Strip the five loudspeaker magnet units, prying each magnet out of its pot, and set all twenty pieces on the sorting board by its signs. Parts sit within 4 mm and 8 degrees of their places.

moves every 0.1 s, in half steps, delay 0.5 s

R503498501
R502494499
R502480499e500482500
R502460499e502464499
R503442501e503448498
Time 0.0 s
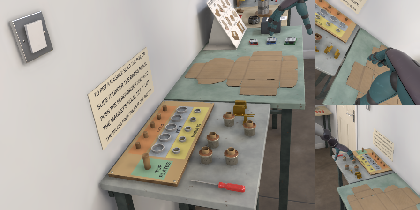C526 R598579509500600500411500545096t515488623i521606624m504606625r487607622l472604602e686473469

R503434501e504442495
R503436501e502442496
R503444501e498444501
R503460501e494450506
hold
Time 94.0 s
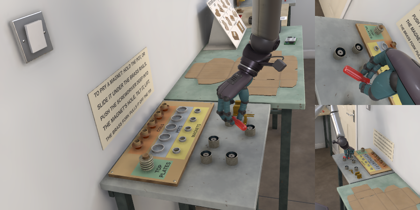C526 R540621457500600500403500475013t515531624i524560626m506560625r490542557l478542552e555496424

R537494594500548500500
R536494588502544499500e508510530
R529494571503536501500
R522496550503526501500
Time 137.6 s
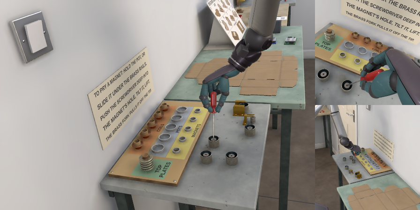C526 R525615462484594471408496538006t515536624i523556625m506560625r490543556l478542551e567488437

R491500457541500488500
R494502469529500490500
R496500481518500495500
R501500495
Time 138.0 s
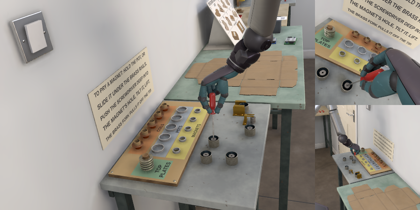C526 R524615458489598486407495537006t515536624i523556625m506560625r490543556l478542551e564485425

hold
hold
hold
R500504500499500498500
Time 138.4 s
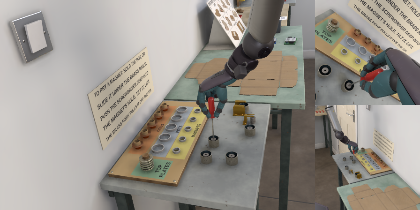C526 R523615453494600504407493536006t515536624i523556625m506560625r490543556l478542551e561485409

R498510501498500497500t501510497i499495498m500493497
Rt500503499i500498499m500498499
R501510502t500499500i500501500m500501500
Rt500497500i500504500m500503500
Rt500495500i500506500m500505500
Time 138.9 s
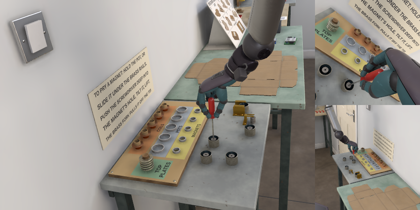C526 R523615453495600505407493536006t515536624i523556625m506560625r490543556l478542551e560485408

Rt500483500i500517500m500517500r500500503l500498504
Rt500483500i500518500m500516500r500499504l500499503
Rt500488500i500513500m500510500r500498507l501498506
Rr500499504l501499504
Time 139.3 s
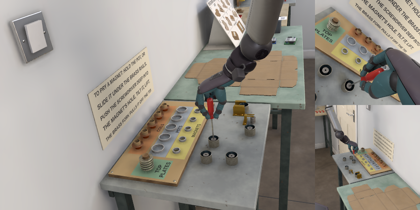C526 R522616453496600505407495536010t515534624i524558625m506562625r490543556l478542551e560486409

Rr500501504l500500503
Rr500500502l500500502
Rr500500502l500500502
hold
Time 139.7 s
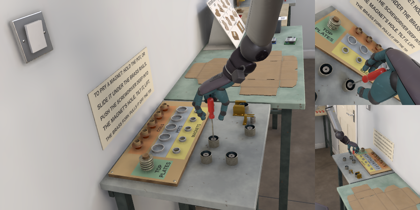C526 R522616453496600505407495536043t515518624i524575625m506577625r490541560l478540555e560486409

Rr500499501
Rr500499501
hold
Rr500500501
R505490509
